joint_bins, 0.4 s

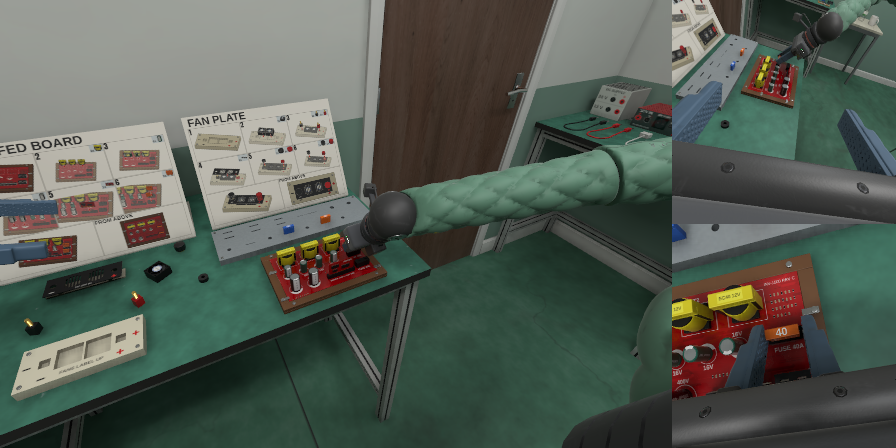R joints 103 73 -120 135 -139 61 77, 654 -347 47, 62 0 -78, 0 -100 0, 33. L joints 44 58 -31 124 123 -54 142, 634 161 280, 6 -96 -27, -100 -7 4, 110. Torso joints 613. Base. Camera 138 -39 548, 72 -36 -59, -45 -90 0

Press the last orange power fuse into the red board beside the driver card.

140 126 128 125 142 130 121 76 128 128 128 128 128 128 128 255 127 128 128 128
